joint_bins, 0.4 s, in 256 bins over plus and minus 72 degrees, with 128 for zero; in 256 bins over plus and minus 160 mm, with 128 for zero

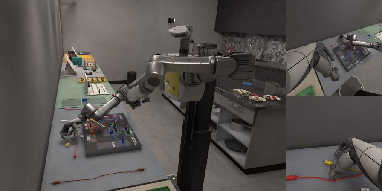R joints 47 18 -56 62 15 -37 97, 811 -13 37, 19 58 -79, 95 -33 -1, 18, tips 16 26 122, 18 75 124, 7 47 81, -11 44 71. L joints 92 108 -86 118 139 -60 20, 464 370 399, -43 -54 -73, -90 30 31, 15, tips 16 -29 122, 18 -73 123, 7 -47 80, -11 -44 71. Torso joints 846. Base. Camera 749 1284 759, -30 -90 -32, -95 30 4

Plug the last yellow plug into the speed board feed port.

127 125 128 123 126 132 128 45 128 128 128 128 128 128 128 128 128 128 128 128 128 128 128 128 128 128 128 37 128 128 128 128 128 128 128 128 128 128 128 128 128 128 128 128
